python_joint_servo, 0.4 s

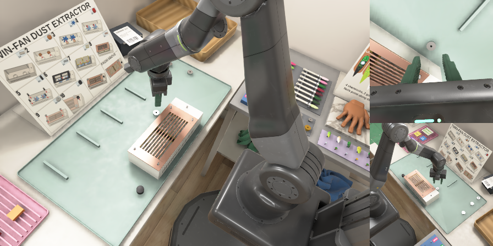R joints 5 43 94 -1 44 -47, 518 -111 102, -1 -1 -100, 67 -74 0, 41. Torso joints 470. Base. Camera 205 380 790, 21 -54 -82, -85 -51 12
arm.servo_j([0.094, 0.743, 1.636, -0.010, 0.773, -0.826])
arm.gripper.move(0.041)
torso.move(0.470)
base.move(0.000, 0.000, 0.000)

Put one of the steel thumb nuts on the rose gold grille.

arm.servo_j([0.097, 0.789, 1.650, -0.003, 0.702, -0.851])
